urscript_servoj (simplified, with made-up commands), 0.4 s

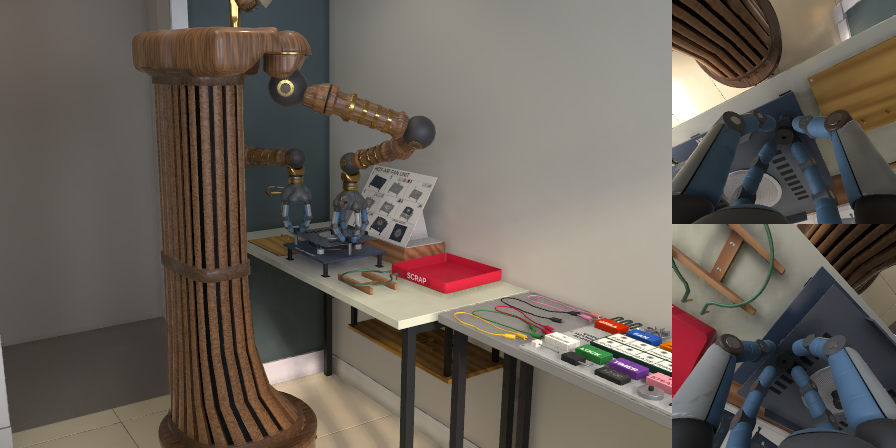R joints 42 74 -124 123 57 -73 12, 446 -115 137, -1 0 -100, 20 98 0, 40, tips 0 -30 179, 30 0 179, 0 29 178, -29 0 178. L joints 64 54 -125 133 41 -94 3, 372 138 137, 0 0 -100, -24 97 1, 40, tips 0 30 179, 30 0 179, 0 -30 179, -29 0 179. Torso joints 552. Base. Camera -1232 -2185 789, 60 77 -22, 79 -61 0
right: servoj([0.7416, 1.2982, -2.1630, 2.1532, 1.0001, -1.2655, 0.2103])
right: rq_move(203)
right: set_thumb([0.000, -0.030, 0.179])
right: set_index([0.030, 0.000, 0.179])
right: set_middle([0.000, 0.029, 0.178])
right: set_ring([-0.029, 0.000, 0.178])
left: servoj([1.1133, 0.9430, -2.1837, 2.3199, 0.7218, -1.6345, 0.0537])
left: rq_move(202)
left: set_thumb([0.000, 0.030, 0.179])
left: set_index([0.030, 0.000, 0.179])
left: set_middle([0.000, -0.030, 0.179])
left: set_ring([-0.029, 0.000, 0.179])
set_torso([0.552])
set_base([0.000, 0.000, 0.0000])

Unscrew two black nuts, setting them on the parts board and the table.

right: servoj([0.8526, 1.1309, -2.0798, 2.1559, 0.9283, -1.4360, 0.8457])
right: set_thumb([0.000, -0.029, 0.179])
right: set_middle([0.000, 0.030, 0.178])
left: servoj([0.9716, 1.1170, -2.2218, 2.3218, 0.8008, -1.4716, -0.5406])
left: set_thumb([0.000, 0.031, 0.179])
set_base([0.000, 0.000, -0.0001])
